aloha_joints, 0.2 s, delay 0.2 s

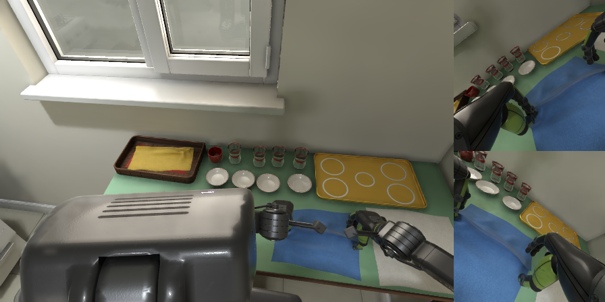R joints 56 86 -79 121 -131 40 -128, 413 -348 43, 1 9 -100, 100 5 1, 46, tips 15 16 124, 23 77 126, 6 78 125, -10 40 66, -21 40 59. L joints 60 -2 -85 96 22 -92 91, 416 -152 43, 2 -12 -99, -100 4 -2, 0, tips 14 -36 122, 22 -40 122, 7 -48 123, -10 -43 56, -22 -42 51. Torso joints 378. Base. Camera -32 -86 819, 68 16 -71, 18 -98 -5
[1.052, -0.042, -1.485, 1.674, 0.388, -1.609, 1.587, 0.00, 0.014, -0.036, 0.122, 0.022, -0.040, 0.122, 0.007, -0.048, 0.123, -0.010, -0.043, 0.056, -0.022, -0.042, 0.051, 0.969, 1.504, -1.381, 2.115, -2.294, 0.692, -2.237, 0.48, 0.015, 0.016, 0.124, 0.023, 0.077, 0.126, 0.006, 0.078, 0.125, -0.010, 0.040, 0.066, -0.021, 0.040, 0.059, 0.378, 0.000, 0.000, 0.000]

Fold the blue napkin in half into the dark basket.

[1.052, -0.042, -1.485, 1.674, 0.388, -1.609, 1.587, 0.00, 0.017, -0.053, 0.116, 0.019, -0.035, 0.120, 0.005, -0.040, 0.119, -0.010, -0.043, 0.056, -0.022, -0.042, 0.050, 0.935, 1.484, -1.399, 2.094, -2.359, 0.660, -2.194, 0.48, 0.015, 0.017, 0.124, 0.023, 0.077, 0.126, 0.006, 0.078, 0.125, -0.010, 0.040, 0.066, -0.021, 0.040, 0.059, 0.378, 0.000, 0.000, 0.000]
